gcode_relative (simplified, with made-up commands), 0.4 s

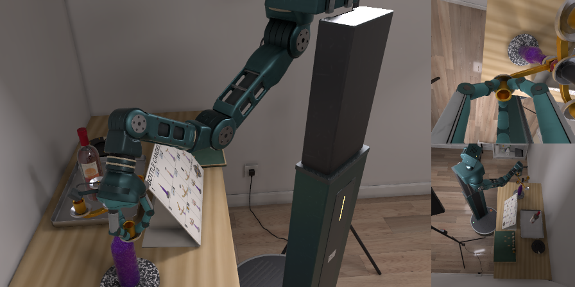R 53 590 320, 0 0 -100, 50 -87 0, 18, tips 0 -16 151, 15 9 151, -17 10 151. Base. Camera -511 856 901, 61 -59 -52, -70 -71 -2

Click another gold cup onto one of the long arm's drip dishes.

G91 G1 X0.6 Y-0.2 Z-6.2 A0.2 B0.0 C0.0 S2.4
M100 (thumb) 0.0 7.3 -6.1
M100 (index) -9.3 -3.2 -8.5
M100 (middle) 8.2 -4.1 -7.4
